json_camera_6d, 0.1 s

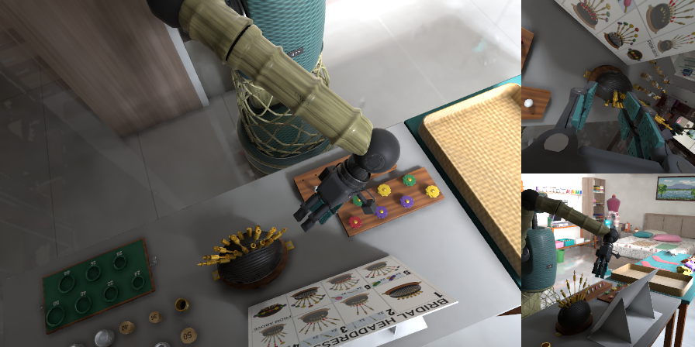R 122 100 810, -43 62 66, -72 20 -66, 48. Base. Camera 1001, -13 -42 -90
{"arm": {"position": [0.122, 0.100, 0.810], "rotation": [0.542, 0.757, -0.364, -0.722, 0.200, -0.662], "gripper": 0.048}, "base": [0.000, 0.000, 0.000]}

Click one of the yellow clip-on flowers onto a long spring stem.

{"arm": {"position": [0.149, 0.085, 0.813], "rotation": [0.668, 0.681, -0.300, -0.656, 0.348, -0.669], "gripper": 0.048}, "base": [0.000, 0.000, 0.000]}
